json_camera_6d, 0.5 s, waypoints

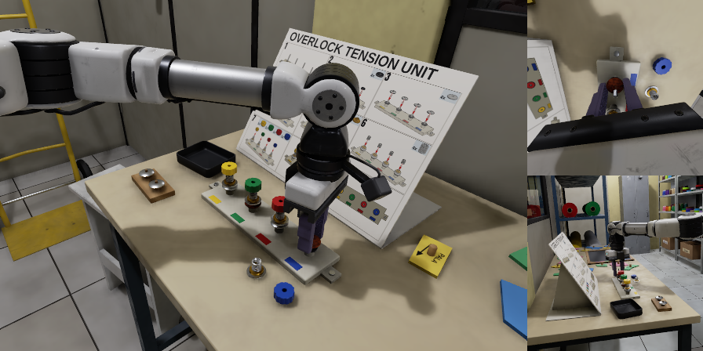R 72 94 550, -4 85 53, -55 43 -72, 29. Camera 417, 3 -84 -54
{"arm": {"position": [0.072, 0.094, 0.550], "rotation": [0.836, 0.317, -0.448, -0.547, 0.430, -0.718], "gripper": 0.029}}

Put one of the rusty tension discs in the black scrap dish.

{"arm": {"position": [0.073, 0.056, 0.529], "rotation": [0.836, 0.315, -0.448, -0.547, 0.432, -0.717], "gripper": 0.025}}
